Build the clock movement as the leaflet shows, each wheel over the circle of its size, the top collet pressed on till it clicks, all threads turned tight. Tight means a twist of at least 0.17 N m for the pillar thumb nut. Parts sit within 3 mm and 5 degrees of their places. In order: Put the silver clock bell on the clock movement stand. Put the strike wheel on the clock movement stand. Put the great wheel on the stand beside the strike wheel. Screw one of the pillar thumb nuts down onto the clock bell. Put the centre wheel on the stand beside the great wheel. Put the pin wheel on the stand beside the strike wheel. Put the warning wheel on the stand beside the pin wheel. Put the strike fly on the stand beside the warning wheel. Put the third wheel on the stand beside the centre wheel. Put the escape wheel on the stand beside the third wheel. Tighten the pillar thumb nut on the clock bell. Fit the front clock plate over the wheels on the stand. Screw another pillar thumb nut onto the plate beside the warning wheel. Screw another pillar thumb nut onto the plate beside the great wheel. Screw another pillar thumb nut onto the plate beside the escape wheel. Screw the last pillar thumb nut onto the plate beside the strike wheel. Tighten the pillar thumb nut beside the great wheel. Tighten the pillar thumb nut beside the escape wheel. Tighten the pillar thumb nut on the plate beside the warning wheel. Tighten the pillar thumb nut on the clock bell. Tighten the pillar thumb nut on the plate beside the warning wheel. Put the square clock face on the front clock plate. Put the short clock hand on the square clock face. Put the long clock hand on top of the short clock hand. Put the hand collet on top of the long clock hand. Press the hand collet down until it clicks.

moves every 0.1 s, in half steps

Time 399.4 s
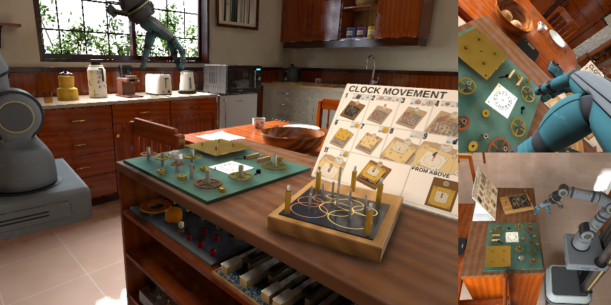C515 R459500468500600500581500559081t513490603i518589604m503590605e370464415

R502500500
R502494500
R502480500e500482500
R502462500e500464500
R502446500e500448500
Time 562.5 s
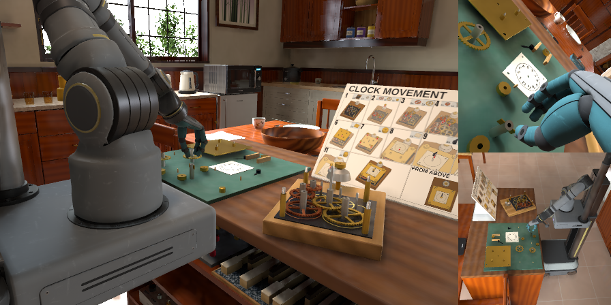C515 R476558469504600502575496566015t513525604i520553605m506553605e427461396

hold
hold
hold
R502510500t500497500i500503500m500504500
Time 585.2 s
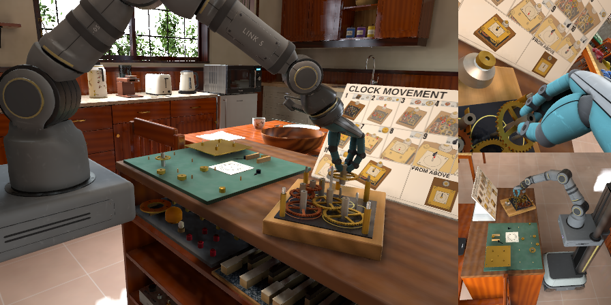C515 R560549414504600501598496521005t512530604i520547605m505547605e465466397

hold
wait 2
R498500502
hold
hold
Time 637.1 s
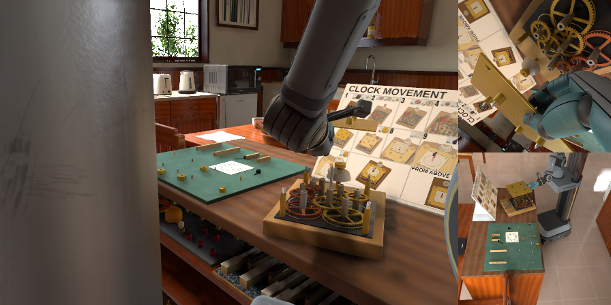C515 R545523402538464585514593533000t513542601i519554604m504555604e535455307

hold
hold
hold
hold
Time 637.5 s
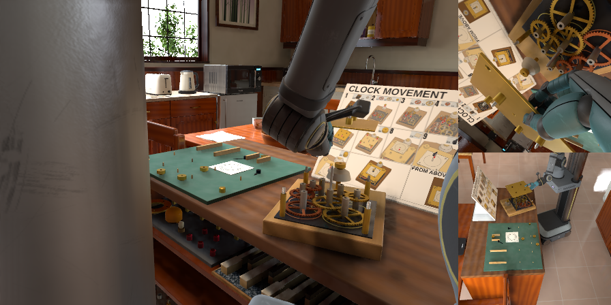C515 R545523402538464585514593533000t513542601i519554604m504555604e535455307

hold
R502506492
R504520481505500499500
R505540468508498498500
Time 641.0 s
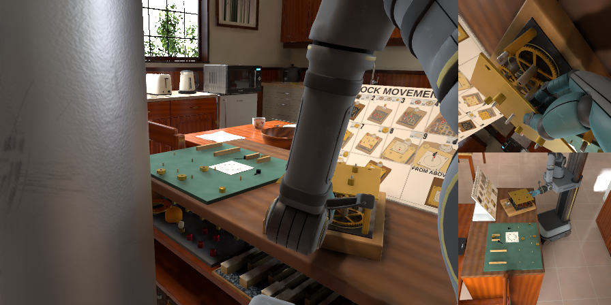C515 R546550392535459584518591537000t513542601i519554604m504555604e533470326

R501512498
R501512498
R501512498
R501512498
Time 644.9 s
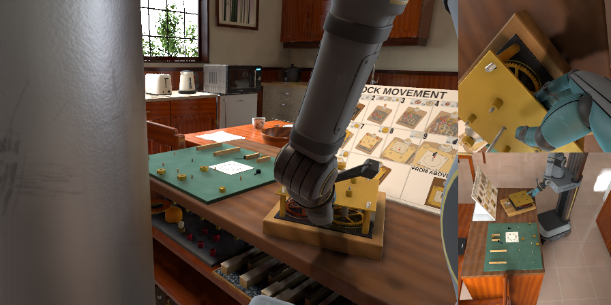C515 R546555392539498592501600501020t512524605i519557606m505557606e537460316

R500498493491500504500t500499500
R499498495491500504500
R499498495490500506500
R497498493490500506500
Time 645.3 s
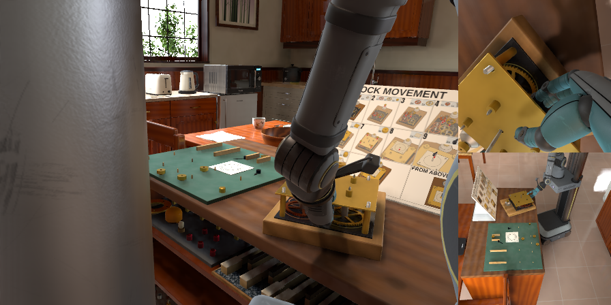C515 R545555391539504592499600496019t512524604i519556605m506556605e537459314

R498498492490500506500
R498498492491500504500
R500498493491500504500
R500498493491500504500
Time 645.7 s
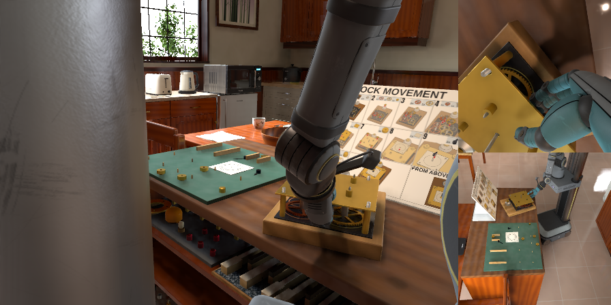C515 R545555390539510592496600491019t512524604i519556605m506555605e537458312

R497498489490500506500
R494498483491500504500
R490498473491500504500
R489498468491500504500
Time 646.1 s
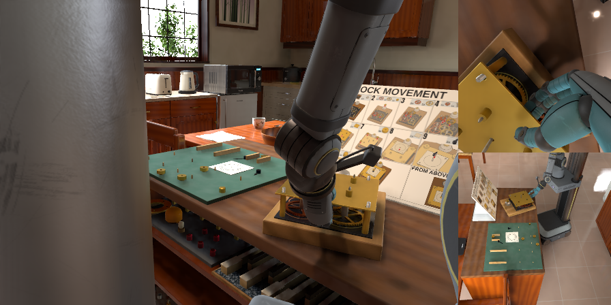C515 R544555387539515591494599486019t512524604i519556605m506555605e536456310

R486496464491500504500
R486492461488500505500m499500500
R488476465485500505500m500501500
R491450472480500507500t500499500i501500500
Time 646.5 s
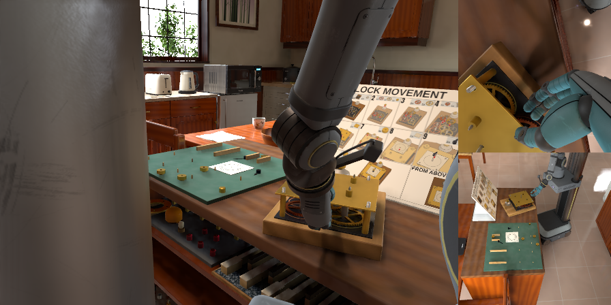C515 R541554381538522590492597479019t512524604i519556605m505555605e535454305

R493434480478500510500
R494432487479500511500
R495448492485500510500
hold
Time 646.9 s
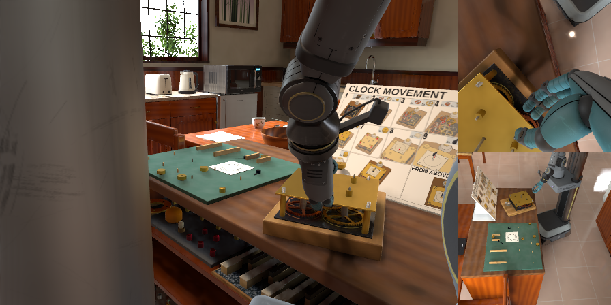C515 R540544379537533587487594470020t512523604i520556605m506556605e536449294

hold
R500496500
hold
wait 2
R502498504501504503500
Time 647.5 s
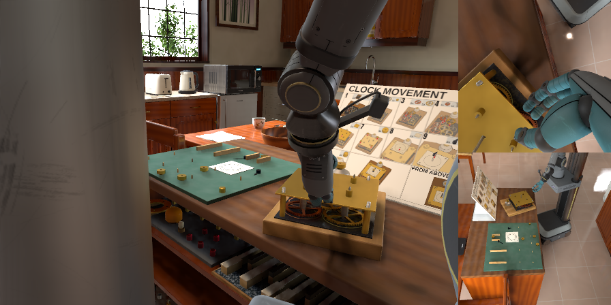C515 R540543379537534587487594468020t512523604i520556605m506556605e536449292

R500494516504514509500
R497490533508532521500
R493486554515552534500
R488482572520572549500
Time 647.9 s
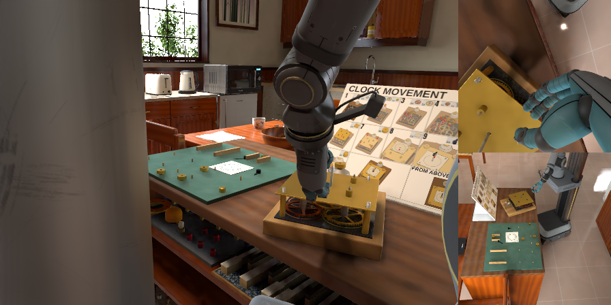C515 R540542383545535582475593474020t512523604i520556605m506556605e536450295

R480480588523590563500
R470480601525604575500
R458482610524614584500e488538579
R446484614525620591500e482546582
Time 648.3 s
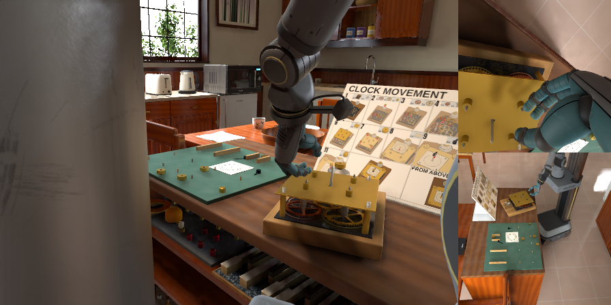C515 R537540395566544561442581504020t512523604i520556605m506556605e536454306

R433484616522624597500e477552582
R420484615520622600500e474558580
R411480610517618601500
R404478603515608597500
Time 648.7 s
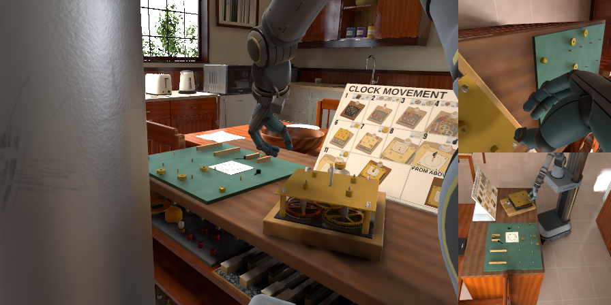C515 R525538414559579518432536564020t512523604i520556605m506556605e532463319

R403476593510596592500
R406476579507582586500
R416476564505568575500
R429478549502552559500
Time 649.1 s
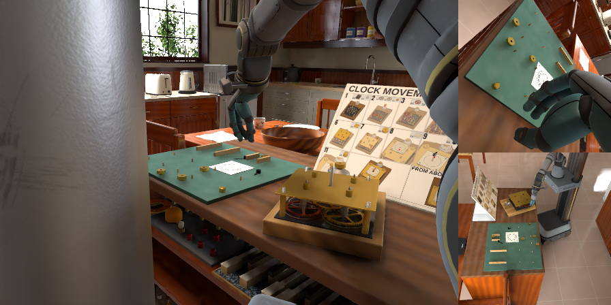C515 R508535427520598501461507592020t512523604i520556605m506556605e529473328

R447480534500536544500e482534519
R469486521500522528500
R485492510
hold
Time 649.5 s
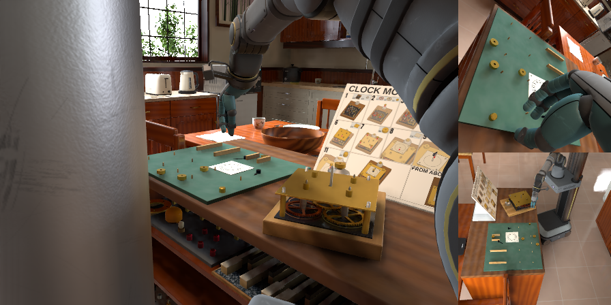C515 R501533431501600499476501597020t512523604i520556605m506556605e526477330

hold
hold
R503486499t501495500i500505500m500505500
R503472499500498500500t501490500i500510500m500510500
R503458499500492500500
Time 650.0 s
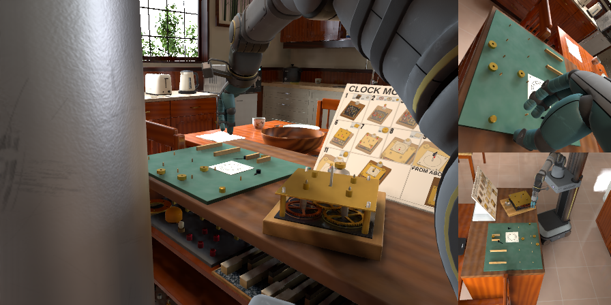C515 R500532431500600500477500597028t513519604i520560605m506560605e526477330

R501454498500484500500
R503464499502480501500t500497500
R503478499502478501500
hold
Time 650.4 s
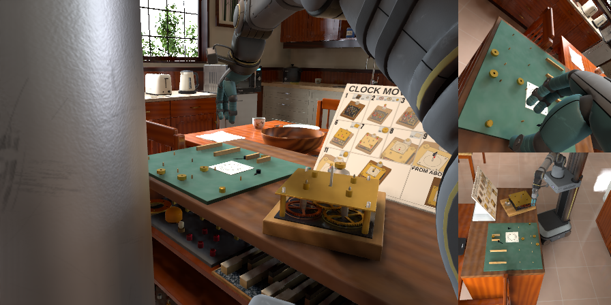C515 R500526431500600500468500595040t513513604i520566605m506566605e528477331

R503496499500490500500
hold
hold
hold
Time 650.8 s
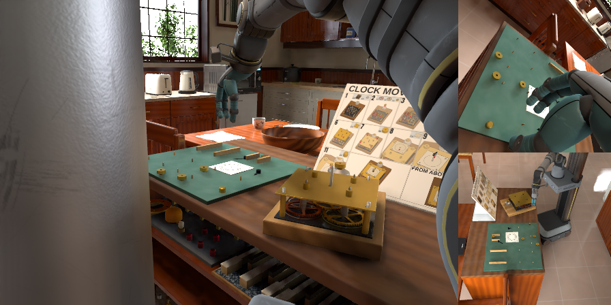C515 R500526431500600500464500593040t513513604i520566605m506566605e529477331

B500501499
B501504491
B504511477
B507519460
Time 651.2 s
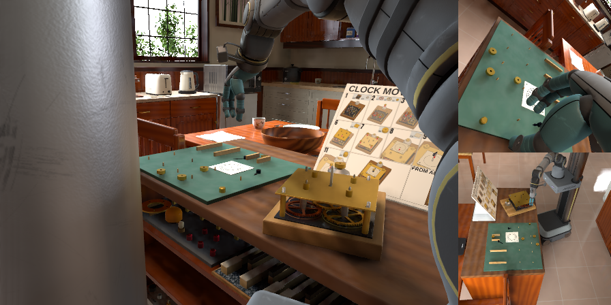C515 R506525434500600500468500595040t513513604i520566605m506566605e530477332

B510527445
B512532434
B513534428
B513534428
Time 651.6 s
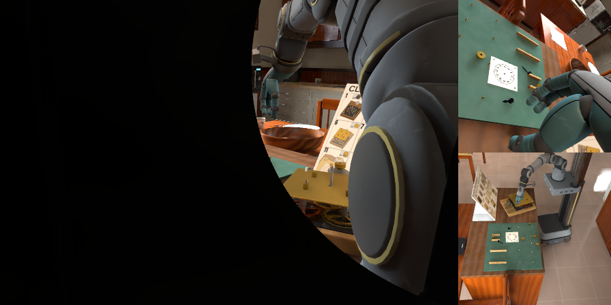C515 R525526445500600500483500599040t513513604i520566605m506566605e533477341

B512532432
B511528440
B508522452
B505515468
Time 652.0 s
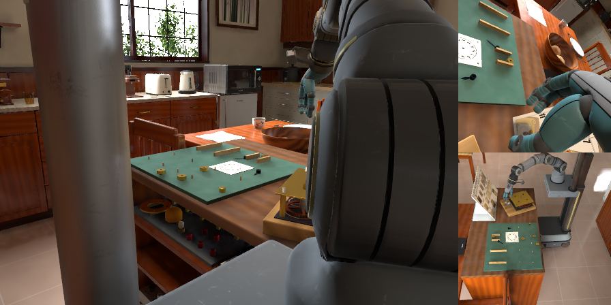C515 R550526453500600500502500600040t513513604i520566605m506566605e538477349

hold
B498507497
B493515501
B488527501
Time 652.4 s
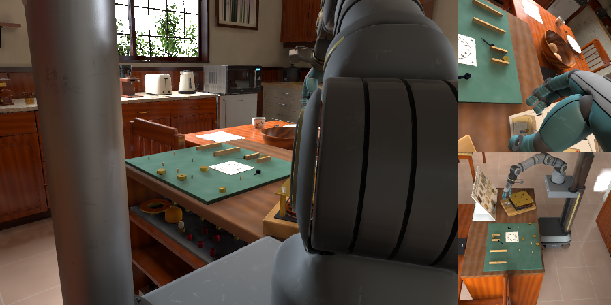C515 R549525454500600500503500600040t513513604i520566605m506566605e537477351

B484538501
B480548501
B477555500
B475560500
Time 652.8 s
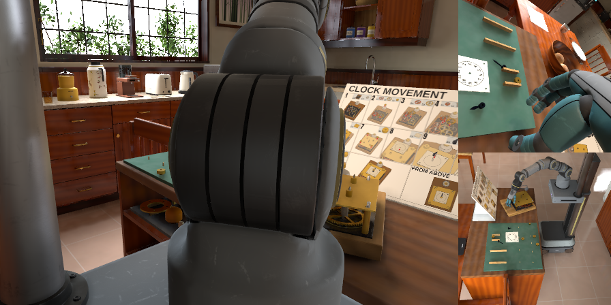C515 R528526464500600500503500600040t513513604i520566605m506566605e518477359

B474563500
B473564501
B474562501
B475559501
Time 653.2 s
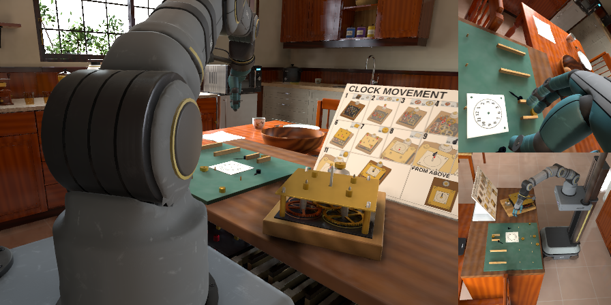C515 R502526476500600500503500600040t513513604i520566605m506566605e493477371

B478553500
B481544500
B486534500
B490524501
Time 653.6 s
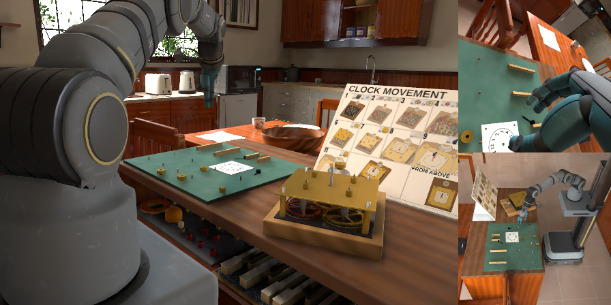C515 R487526484500600500503500600040t513513604i520566605m506566605e475477380

B495512500
hold
hold
hold
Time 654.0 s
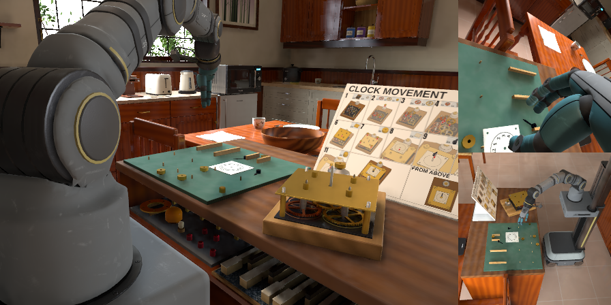C515 R484525485500600500503500600040t513513604i520566605m506566605e472477381

hold
hold
hold
R502514498500498500500
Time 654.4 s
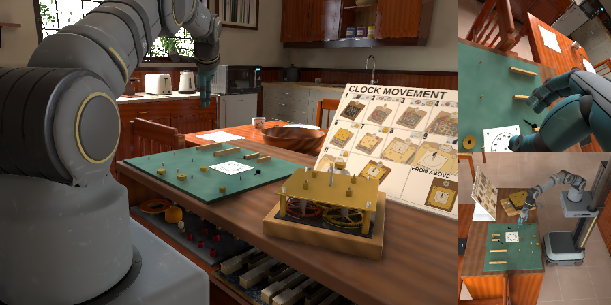C515 R484526485500600500503500600040t513513604i520566605m506566605e472477381

R500534500500496500500
R500566500500494500500
R502590500500490500500
R502616500500488500500
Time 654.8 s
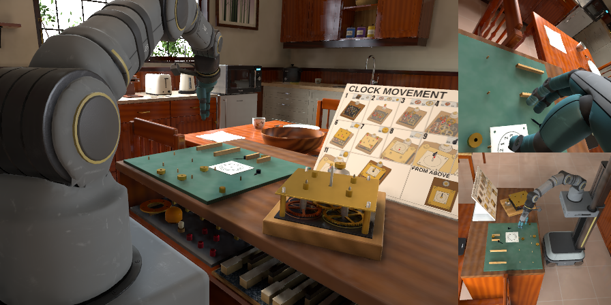C515 R484534485500600500500500600040t513513604i520566605m506566605e473479382

R502630500500486500500
R500632500502486500500
R500626500500488500500
R500602500502490500500
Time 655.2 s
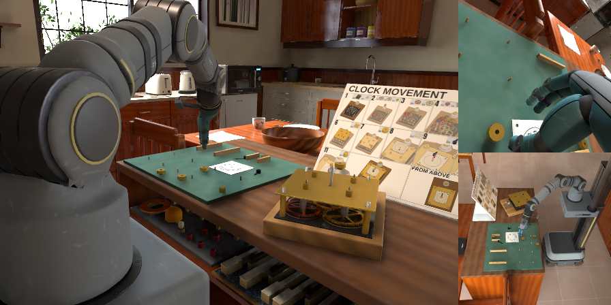C515 R484557486500600500491500600040t513513604i520566605m506566605e476486385

R500576498
R502544498
hold
hold
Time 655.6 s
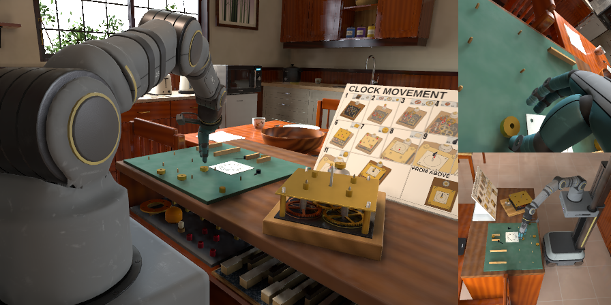C515 R484564486500600500490500599040t513513604i520566605m506566605e477491387

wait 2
R500510500
R500522502
R500532502498500502500
R502536500
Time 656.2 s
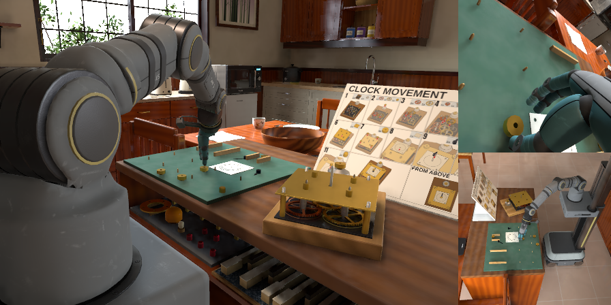C515 R484566486500600500490500599040t513513604i520566605m506566605e477493387

R502534498
R502530498
R500520498
hold
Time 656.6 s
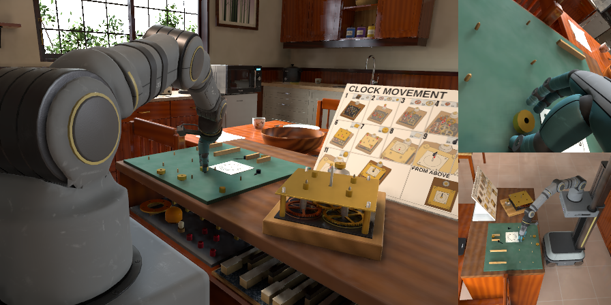C515 R484572486500600499490501599040t513513604i520566605m506566605e478497388

hold
hold
Rt500504500i500498500m500497500
Rt500506500i500495500m500495500
hold
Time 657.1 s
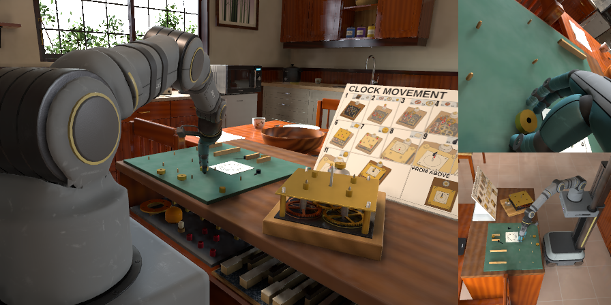C515 R484573486500600499490501599036t513516605i520564605m506564605e478497388

Rt500505500i500496500m500495500
Rt500504500i500496500m500495500
Rt500504500i500496500m500495500
Rt500504500i500496500m500495500
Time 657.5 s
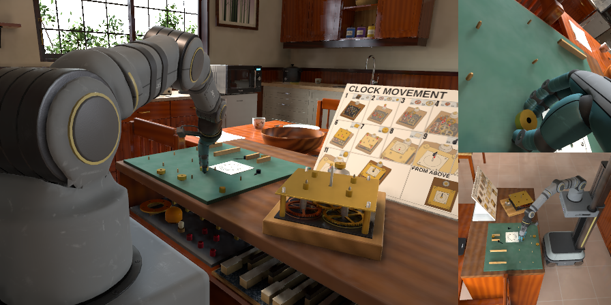C515 R484573486500600499490501599025t513521605i520559605m506558605e478497388

Rt500504500i500496500m500495500
Rt500504500i500496500m500495500
Rt500499500i500496500m499500500
Ri500496501m500501500
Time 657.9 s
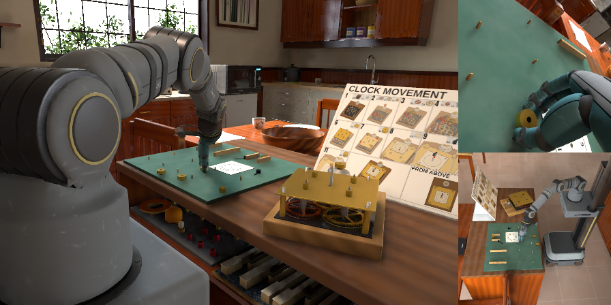C515 R484573486500600499490500599020t513522605i520555605m505554606e478497388

Rt500507498i499499499m500497498
Rt501515497i499497499m500493498
Rt501513497i499498498m500494498
Ri499496499
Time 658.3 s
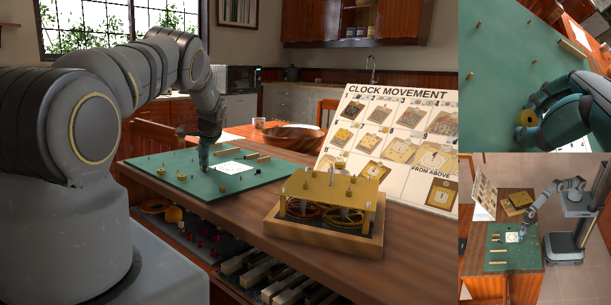C515 R484573486500600499490501599018t513524605i520554605m505554605e478497388

Rt501511497m500493498
hold
hold
R502480498t500511497
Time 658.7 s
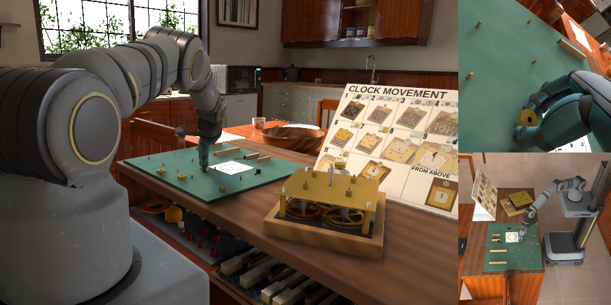C515 R484573486500600499490500599018t513524605i520555605m506554606e478497388

R506460497500498500500
R532434488502492500500
R562422476500486500500
R598424461500476500500
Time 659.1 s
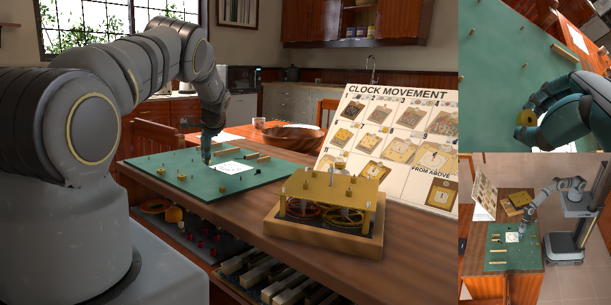C515 R487565485500600500487500599018t513524605i520555605m506554606e480492386

R622434448500470500500
R638444436500464500500
R642450425500462500500
R637454414500462500500t500512497m499493497
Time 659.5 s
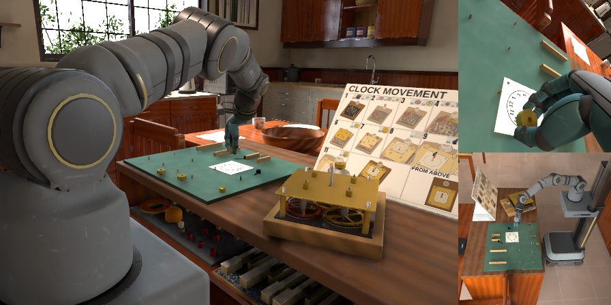C515 R507555476500600500469501595018t513524605i520555605m506554606e492492380

R631454403500464502500t500513496i500494498m499492496
R622456392500464502500t500515495m499491496
R613456382500466502500t501516495i499493498
R602458373500466500500i499494498
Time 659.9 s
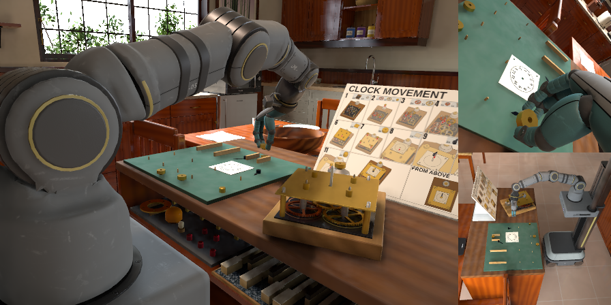C515 R527549460500600500451500587017t513524604i520554605m505554605e502493372

R591460367500468500500
R583468366500470500500
R574478375500472500500
R555502407498480500500
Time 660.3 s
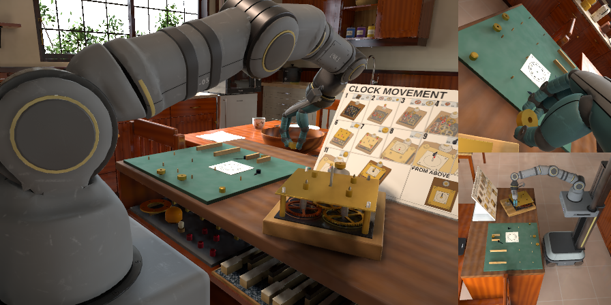C515 R541543440500600500437500578017t513524604i520554605m505554605e509489362

R532524444498488500500
R513530476
Rt500511497i499497499m500493497
R503508496
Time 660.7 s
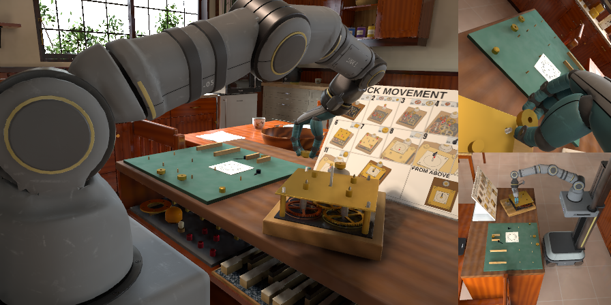C515 R545547433500600500433500575017t513524604i520554605m505554605e511490359

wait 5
R500500500
hold
hold
R500502500
R500506498
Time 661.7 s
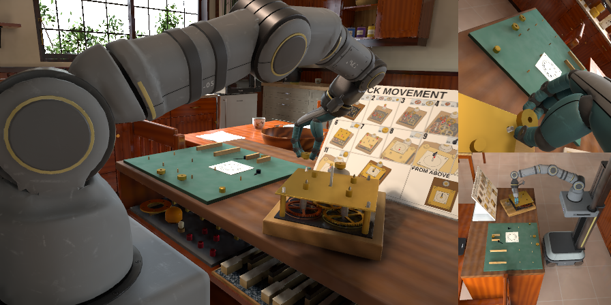C515 R545547433500600499433501575018t513524604i520554605m505554605e511490359

R500510498
R503512496502500500500
R503514496
R503514496
